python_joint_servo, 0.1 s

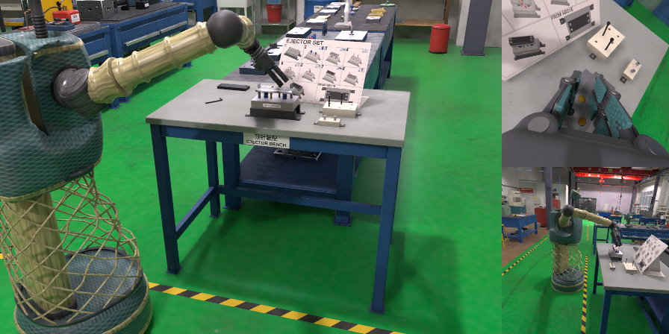R joints 125 46 51 101 70 71 92, 877 -364 154, 52 -37 -77, -58 -81 0, 26. Torso joints 552. Base. Camera -621 -1765 706, 62 66 -42, 72 -69 -3
arm.servo_j([2.180, 0.800, 0.887, 1.760, 1.220, 1.242, 1.609])
arm.gripper.move(0.026)
torso.move(0.552)
base.move(0.000, 0.000, 0.000)

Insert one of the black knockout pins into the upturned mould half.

arm.servo_j([2.185, 0.801, 0.888, 1.761, 1.224, 1.245, 1.606])
